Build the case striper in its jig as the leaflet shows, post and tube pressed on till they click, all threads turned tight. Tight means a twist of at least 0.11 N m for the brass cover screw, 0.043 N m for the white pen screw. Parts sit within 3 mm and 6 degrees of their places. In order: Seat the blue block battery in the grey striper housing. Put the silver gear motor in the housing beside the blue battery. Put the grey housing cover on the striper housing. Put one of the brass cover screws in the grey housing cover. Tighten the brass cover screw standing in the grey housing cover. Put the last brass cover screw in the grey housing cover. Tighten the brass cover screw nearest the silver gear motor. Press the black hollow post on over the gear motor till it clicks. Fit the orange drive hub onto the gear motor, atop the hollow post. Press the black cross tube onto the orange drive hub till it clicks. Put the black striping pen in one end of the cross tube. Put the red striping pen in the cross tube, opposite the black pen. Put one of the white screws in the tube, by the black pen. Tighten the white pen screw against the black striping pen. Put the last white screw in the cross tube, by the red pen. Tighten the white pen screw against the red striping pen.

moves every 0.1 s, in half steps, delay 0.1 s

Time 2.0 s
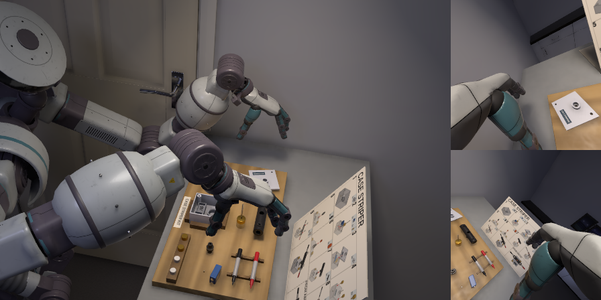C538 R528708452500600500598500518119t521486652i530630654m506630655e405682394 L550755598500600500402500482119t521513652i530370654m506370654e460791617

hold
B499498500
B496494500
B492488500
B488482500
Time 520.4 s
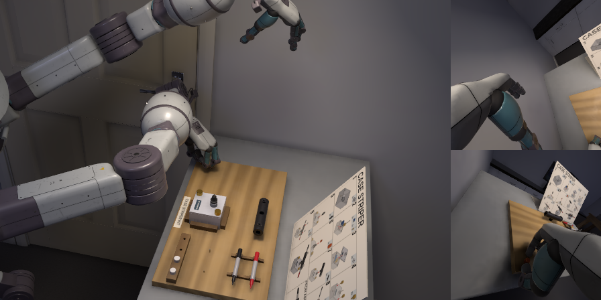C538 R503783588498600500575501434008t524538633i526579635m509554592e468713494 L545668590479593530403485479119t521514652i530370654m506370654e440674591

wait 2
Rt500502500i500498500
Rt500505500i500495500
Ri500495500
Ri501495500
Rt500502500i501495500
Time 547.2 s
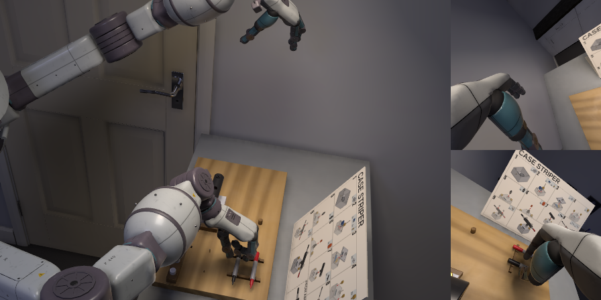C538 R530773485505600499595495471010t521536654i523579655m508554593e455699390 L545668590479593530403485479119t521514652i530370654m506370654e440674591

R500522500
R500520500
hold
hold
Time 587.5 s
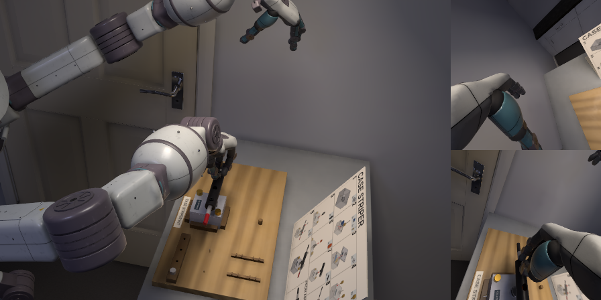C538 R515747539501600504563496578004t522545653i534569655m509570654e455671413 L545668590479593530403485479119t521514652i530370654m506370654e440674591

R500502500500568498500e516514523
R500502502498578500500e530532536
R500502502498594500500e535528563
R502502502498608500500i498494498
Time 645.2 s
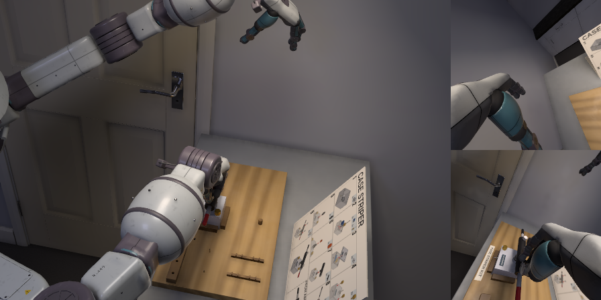C538 R511747515502599510548490587004t521545653i534568654m509570654e452702384 L545668590479593530403485479119t521514652i530370654m506370654e440675591

R498500502500568498500e504496509
R497500504500572498500e520526516
R497502504500576500500
R497500504500584500500
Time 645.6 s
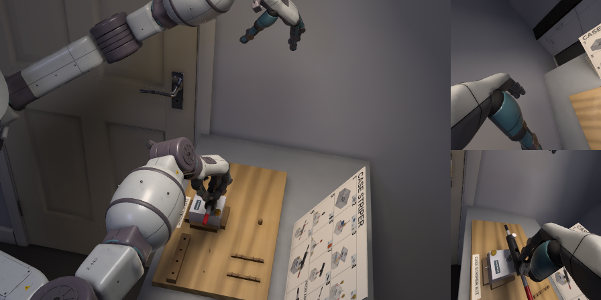C538 R510747515506599509583490555004t521545653i534568655m509570654e452700385 L545668590479593530403485479119t521514652i530370654m506370654e440675591

R497500506498592498500
R499500506498598498500e543458599
R501502506498602500500
R501500504498604500500e544462630
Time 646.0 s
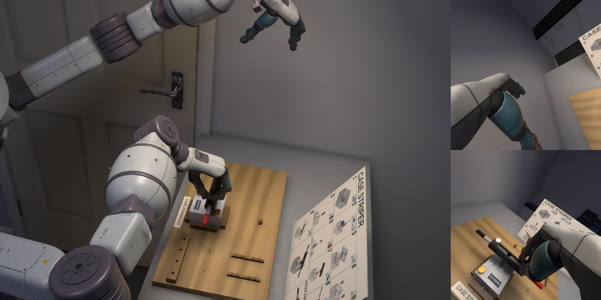C538 R510747516510599504599491493004t521545653i534568655m509570654e459695398 L545668590479593530403485479119t521514652i530370654m506370654e440675591

R503500507496604501500e530438638
R503500507496604501500e509406642
R503498505496602501500e493396641
R502498502496586501500e489422618
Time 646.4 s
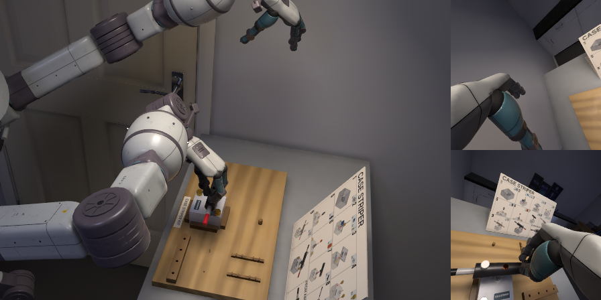C538 R510747517509600497569492428004t521545653i534568654m509570654e464683424 L545668590479593530403485479119t521514652i530370654m506370654e440674591

R502498500496566501500e486444587
R502500498498538500500
Re494484523
hold
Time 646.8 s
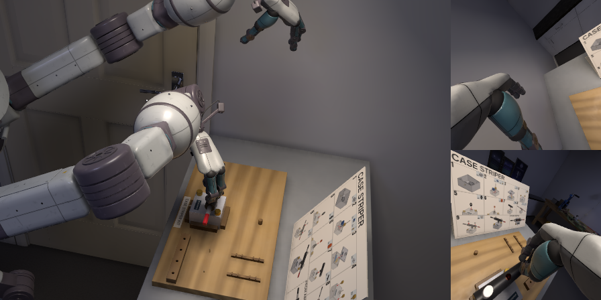C538 R511747517507600493536491407004t521545653i534568654m509570654e462671441 L545668590479593530403485479119t521514652i530370654m506370654e440675591

Rt500506498i499497499m500497498
R500498500t500507498i499496499
Rt500507498i499497499
R500500500500496500500t500503500i500499500m500499500
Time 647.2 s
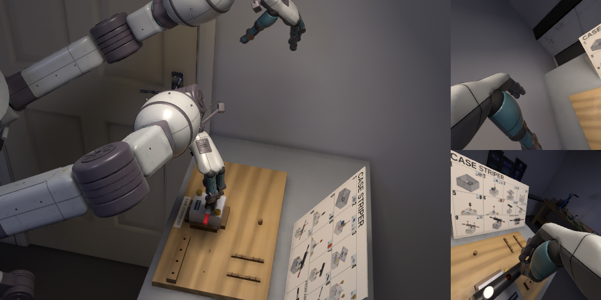C538 R511747517507600493536491407004t521544653i534568655m509570654e462671442 L545668590479593530403485479119t521514652i530370654m506370654e440675591

R500500498500488500500t501500500i500501500m500500501
R500498498502472502500t500499500m500501500
R501496496503454507500i500501500
R501496494504428509500t500499500i500501500m500502500e484496418
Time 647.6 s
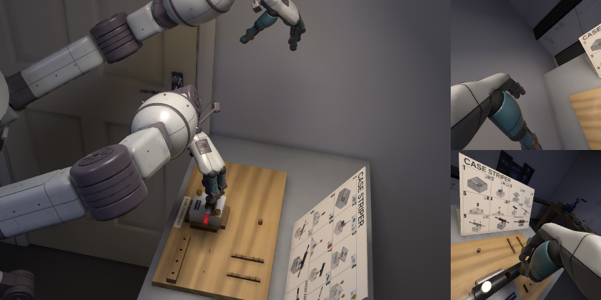C538 R511747517506600494549492413007t522543654i534570655m509571654e461670440 L545668590479593530403485479119t521514652i530370654m506370654e440675591

R501498494504406509500t500497499i500503499m500503500
R497500495503392507500t500495499i500507499m500506500e491552368
R496502497501390504500t500495499e499596358
R499502496502390500500t500498500m500502500
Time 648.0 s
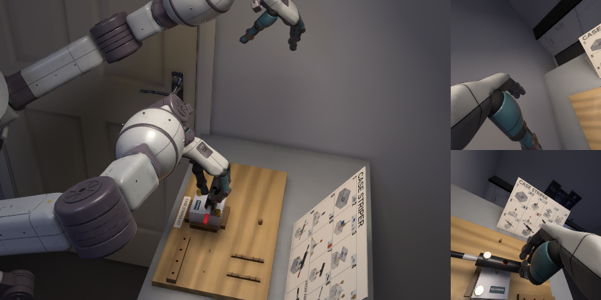C538 R510746516503600498592497462016t521539653i534574654m509576654e459673420 L545668590479593530403485479119t521514652i530370654m506370654e440675591

R501502496502392500500t500501501i499501501
R501498496502398500500e468554397
R498498498504406501500
R500498498504412501500e477544437
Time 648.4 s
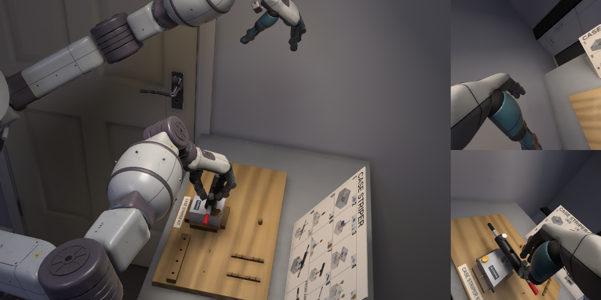C538 R510746516503600500594497534018t521539654i534577655m509577654e456689397 L545668590479593530403485479119t521514652i530370654m506370654e440675591

R502502498504418501500
R504502499504424503500
R504502501502426502500
R504502501502424502500e511544498
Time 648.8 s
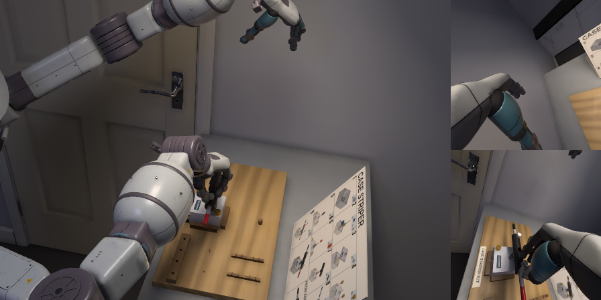C538 R511746515503600502561497579017t521539654i533577655m509577654e453697387 L545668590479593530403485479119t521514652i530370654m506370654e440675591

R504502503502424502500
R504502501502422502500
R502500500500416502500e535546543
R502502498500412502500
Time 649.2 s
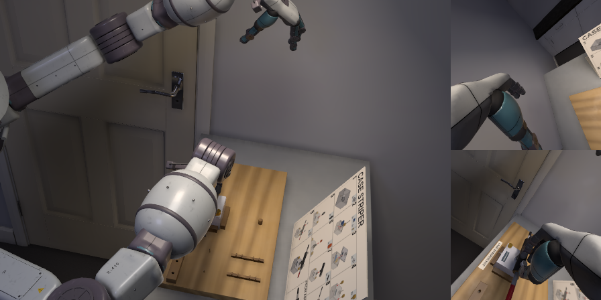C538 R511746515502600504511496599017t521539654i533577655m509577654e456707389 L545668590479593530403485479119t521514652i530370654m506370654e440675591

R502500502499402504500e548536582
R502504502497394504500
R503502505498390502500e552510619
R501500506498390502500e543490622
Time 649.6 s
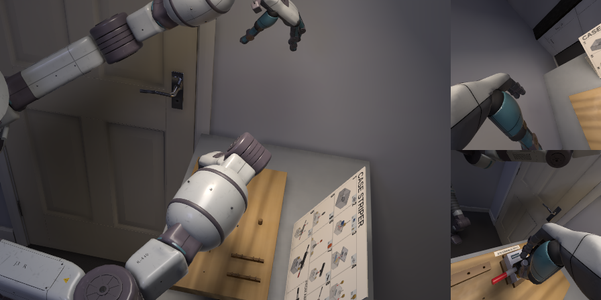C538 R512746515499600504444496583017t521539654i533577655m509577654e465714404 L545668590479593530403485479119t521514652i530370654m506370654e440675591

R499498506496390501500e536480626
R497500506496394501500e529484621
R499498504496414501500e517462597
R498502502494438501500e504450566 Le500500500
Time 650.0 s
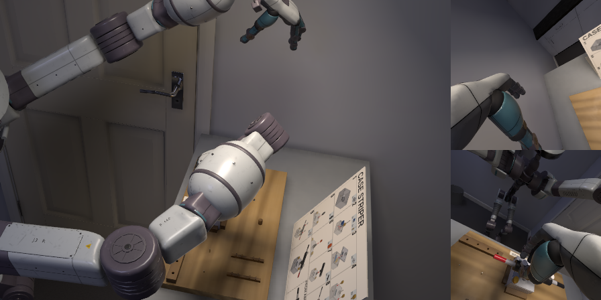C538 R512746516497600504403496523017t521539654i533577655m509577654e472712427 L545668590479593530403485479119t521514652i530370654m506370654e440674591

R500498500496466501500
hold
hold
hold
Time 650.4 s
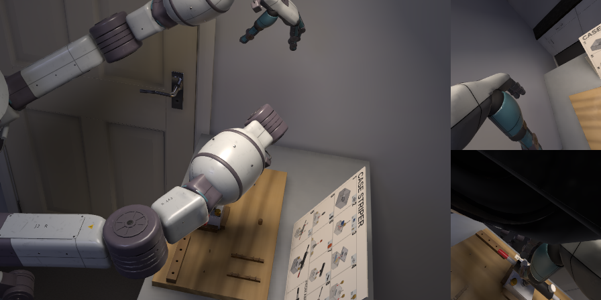C538 R511747516496600501400496502017t521539654i533577655m509577654e473706435 L545668590479593530403485479119t521514652i530370654m506370654e440674591

Rt500503500i500497500m500499500
R502502500t500506500i500494500m500496500
R500502498502500500500t500506500i500494500
R500502498t500506499i500494499m501495500e500496498
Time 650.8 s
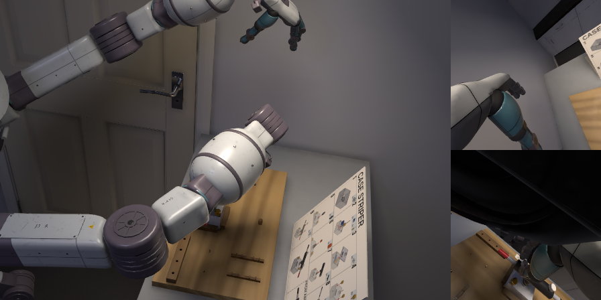C538 R512747516496600501400496502010t521543654i534573655m509574654e473706436 L545668590479593530403485479119t521514652i530370654m506370654e440674591

R500502500t500501499i500499499m501496500
R500502500500504500500m500498500
R500502500500522500500t501505498i499497499m499499499
R500502498500544500500t501509498i499495499m499498499e493500458
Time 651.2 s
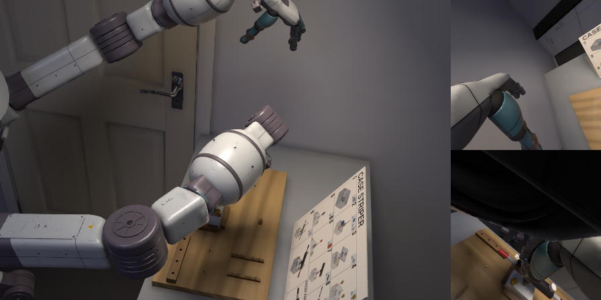C538 R511747516496600502400496505008t521543653i534571654m509571655e473706435 L545668590479593530403485479119t521514652i530370654m506370654e440674591

R501502496500572502500m500498499
R499502496500594502500m500498499e477498400
R499502496502604500500t501508498i499495499
R498500498502606500500t501509497m500497498e455490376
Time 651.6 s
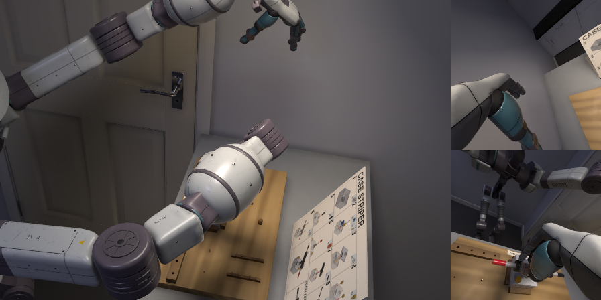C538 R512747515496600502417496556005t521545653i534570655m509571654e470706422 L545668590479593530403485479119t521514652i530370654m506370654e440674591

R500502498504608501500t502510497i499494498
R498502500504608501500e445470390
R498502500504600499500
R498502502502590498500e448450430
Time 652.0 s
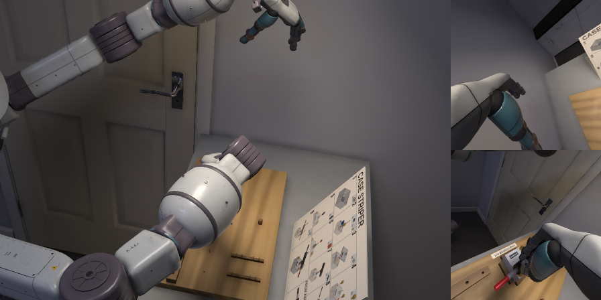C538 R511747515498600503477496597005t520545653i534570655m509572654e461702400 L545668590479593530403485479119t521514652i530370654m506370654e440674591

R498502502502582498500
R498502502502576498500e459438468
R500502502502572498500e462430483
R500502502502568498500
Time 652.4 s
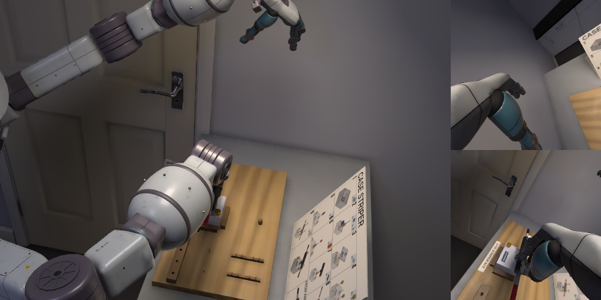C538 R511747515500600504534496594005t520545653i534570655m509572654e452691389 L545668590479593530403485479119t521514652i530370654m506370654e440674591

R500502502500566498500
R500502502500564500500e490464510
R500500502500566500500e508504510
R500502502500574500500e526532515
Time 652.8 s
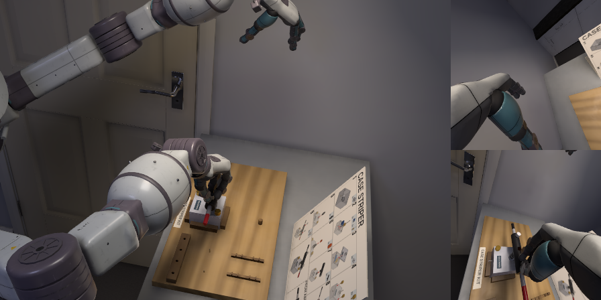C538 R511747515501600504572496569005t520545653i534569655m509572654e447678390 L545668590479593530403485479119t521514652i530370654m506370654e440674591

R502502502500580500500t504509498m500496499e539546529
R502502502498588500500e544528551
R502502502498598500500
R501502504498606500500e538462606
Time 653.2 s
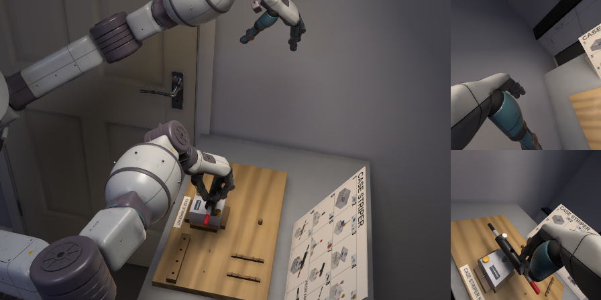C538 R511747515502600503598497518005t521545653i534570655m509571654e453685395 L545668590479593530403485479119t521514652i530370654m506370654e440674591

R501502504496608501500
R502500502495608503500e534468626
R504500501495608503500e523462628
R504500501496596501500
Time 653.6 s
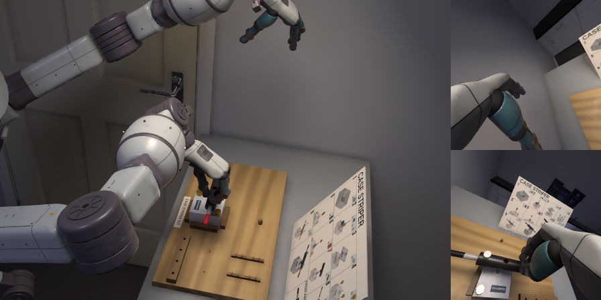C538 R511747516502600501584499446005t521545653i534570655m509571654e460679416 L545668590479593530403485479119t521514652i530370654m506370654e440674591

R500498502496576501500e513486586
R498500500496550501500
R498500498498524502500
Rt503509498i499496499m499497499
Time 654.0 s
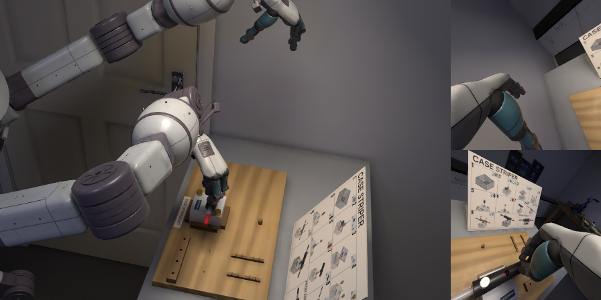C538 R511747516502600499550498413005t521545653i534570655m509571654e463675433 L545668590479593530403485479119t521514652i530370654m506370654e440674591

Rt503508498m499498499
R500500500498500502500
Rt503509497i498494498m500497498
Rt503510497
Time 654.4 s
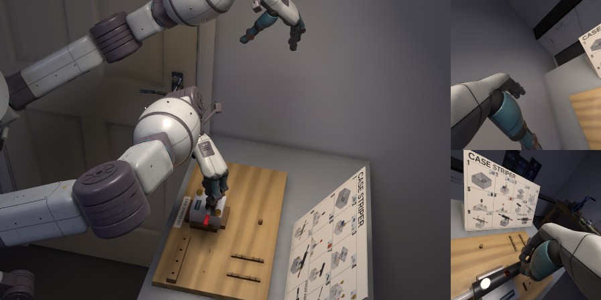C538 R511747516501600498549498413005t521545653i534570655m508571654e463675434 L545668590479593530403485479119t521514652i530370654m506370654e440674591

hold
hold
R500500498500494500500t501505499i499497499m500499500
R498500498502486500500t500499500i501500500m500499500
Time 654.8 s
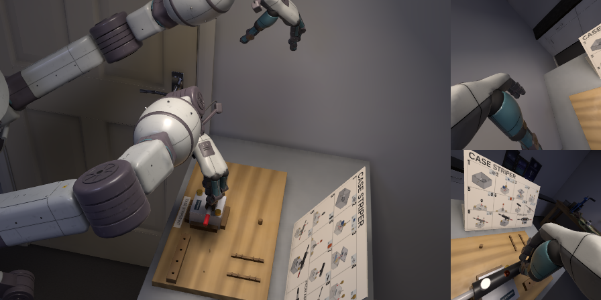C538 R511747516501600498549498413005t521545653i534570655m509571654e463675435 L545668590479593530403485479119t521514652i530370654m506370654e440674591

R498496498502470500500i500501500m500501500
R500494498500452500500e488492455
R500496498500428498500t500500499i499501500m500502500
R498498498500408498500i500502500m500502500e477508402
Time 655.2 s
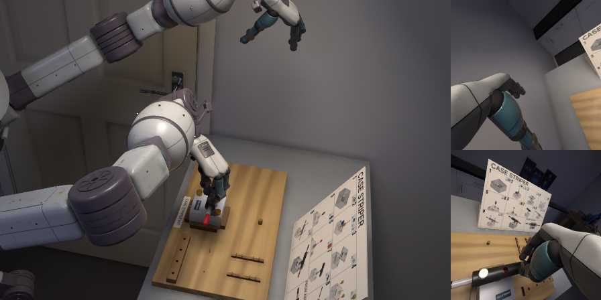C538 R511747516501600499570498428009t521542654i534571655m509571654e462675429 L545668590479593530403485479119t521514652i530370654m506370654e440674591

R497500495502396500500t500496500i500505500m500505500e483550381
R499500496502392500500i500506500m500505500
R501502494502392498500t500497500i500504500
R501498496502394498500m500501501e467558388
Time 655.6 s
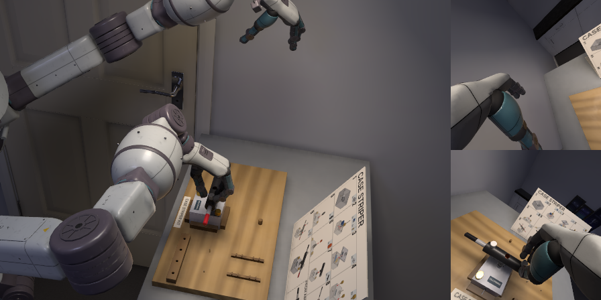C538 R511747516502600500600498492017t521539653i534577655m509577654e459682408 L545668590479593530403485479119t521514652i530370654m506370654e440674591

R498498498504402499500
R500496500504410499500e476546433
R502500498504416501500
R502500498504420501500
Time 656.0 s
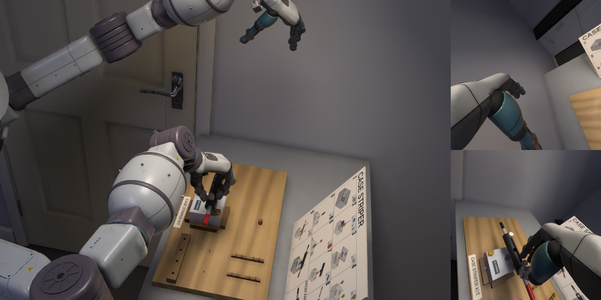C538 R511746516503600502583497556018t521538653i534577655m509577655e453693391 L545668590479593530403485479119t521514652i530370654m506370654e440674591

R502502498504422501500
R504500499502422500500t500501500e509544496
R504500501502424500500
R504500503502424500500
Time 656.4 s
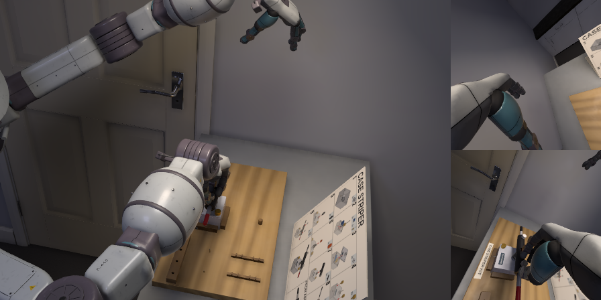C538 R511747515501600504541496591018t521539653i534577655m509577655e453702387 L545668590479593530403485479119t521514652i530370654m506370654e440674591

R502500500502420502500e534550539
R504500501500414502500
R504500501500408500500e544536571
R502502502500400500500e549528590
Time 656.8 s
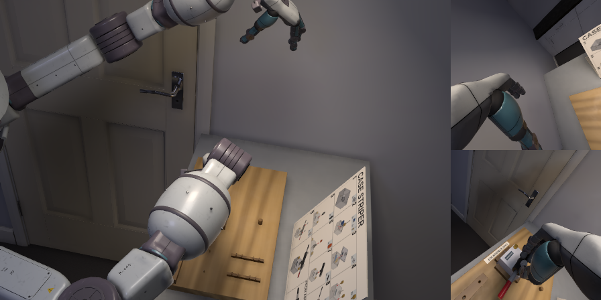C538 R512746515500600505485495599017t521539653i534577655m509577655e459711393 L545668590479593530403485479119t521514652i530370654m506370654e440674591

R502500502500394502500
R501498504498392502500e545496620
R499500504498392500500e539484621
R499496504498394500500e531480619
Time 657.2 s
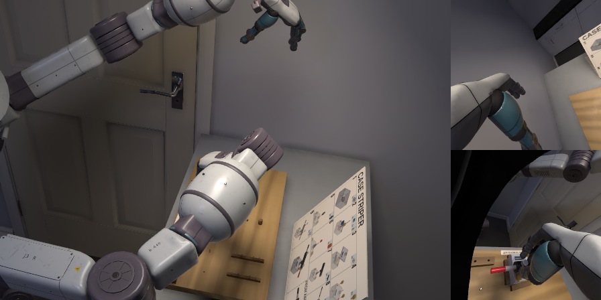C538 R512747515497600505423495563017t521539653i534577655m509577655e469715413 L545668590479593530403485479119t521514652i530370654m506370654e440674591

R497500504496404499500e523478608
R501498504496424499500e508454579
R500498502496450499500e501444551
hold
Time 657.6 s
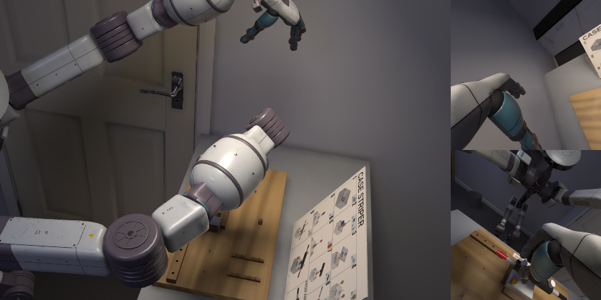C538 R512747516496600503400496508017t521539653i534577655m509577655e473710432 L545668590479593530403485479119t521514652i530370654m506370654e440674591

R500496498498494500500
R500502498
hold
Rt500503500i500495500m500496500
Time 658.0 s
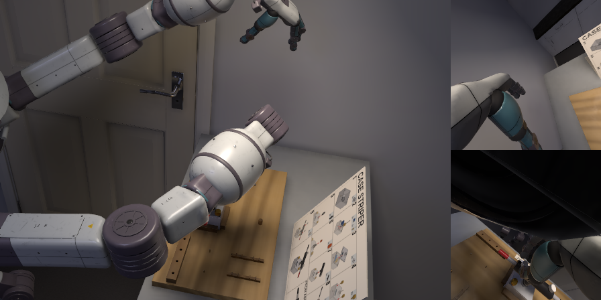C538 R512746515496600502400496502017t521539653i534577655m509577655e473706435 L545668590479593530403485479119t521514652i530370654m506370654e440674591

R500502502t500504500i500493500m500495500
Rt500504500i500493499m500495499
R500504500t500504500i500493499m500495500
Rt500499500i500498500m500495500
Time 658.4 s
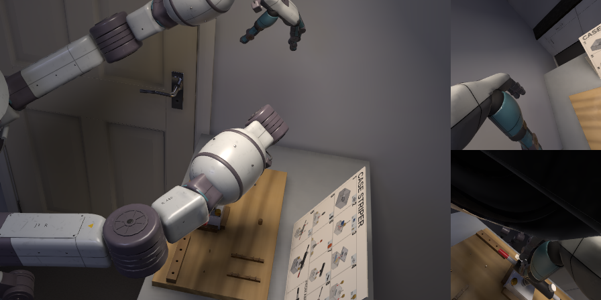C538 R512747516496600501400496502008t521543653i534571655m509572654e473706436 L545668590479593530403485479119t521514652i530370654m506370654e440674591

Rt500501500m501500500
R500502500500510500500t500505499i499498499m500500499
R500504498500530500500t501509497i499496498m500498498e495496471
R501504496500558500500t501508498
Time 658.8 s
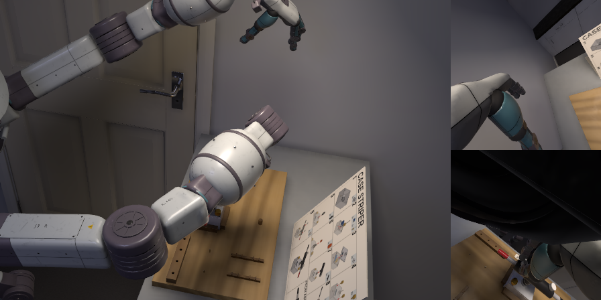C538 R511747516496600501400496507007t521543653i534570655m509571654e473706435 L545668590479593530403485479119t521514652i530370654m506370654e440674591

R501504496502586500500e482502409
R499502496502602502500t501507498i499496499m500497499e473500389
R499502496502608502500t501508498m500496499
R500502498502608500500e453484380
